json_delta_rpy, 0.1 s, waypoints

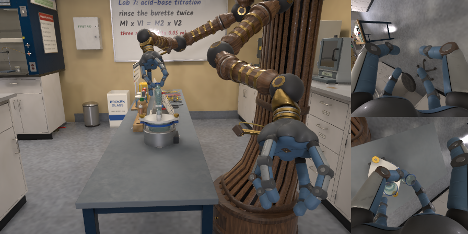R 659 177 329, -20 52 -83, 94 35 0, 21, tips 0 -20 178, 116 0 177, -1 20 178, -116 0 177. L 440 1034 218, 30 68 -67, 54 -70 -46, 70, tips 0 45 179, 45 0 179, 0 -45 179, -45 0 179. Base. Camera 707 1437 522, -11 -95 -28, -99 11 -1

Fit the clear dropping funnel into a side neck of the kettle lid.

{"right": {"position": {"x": -0.2, "y": -0.1, "z": -6.0}, "rotation": {"roll": -0.1, "pitch": 0.1, "yaw": -0.9}, "grip": 0.04, "thumb": {"thumb_x": 0.0, "thumb_y": 11.1, "thumb_z": -6.1}, "index": {"index_x": 0.6, "index_y": 0.0, "index_z": -0.7}, "middle": {"middle_x": 0.7, "middle_y": -16.6, "middle_z": -8.8}, "ring": {"ring_x": -0.5, "ring_y": 0.0, "ring_z": -0.8}}, "left": {"position": {"x": 0.2, "y": 0.4, "z": -0.6}, "thumb": {"thumb_x": 0.0, "thumb_y": 0.1, "thumb_z": 0.0}, "index": {"index_x": 0.6, "index_y": 0.0, "index_z": 0.0}, "middle": {"middle_x": 0.0, "middle_y": -0.1, "middle_z": -0.1}, "ring": {"ring_x": -0.1, "ring_y": 0.0, "ring_z": -0.1}}, "base": {"forward": -0.1, "left": 0.0, "turn_left": 0.1}}
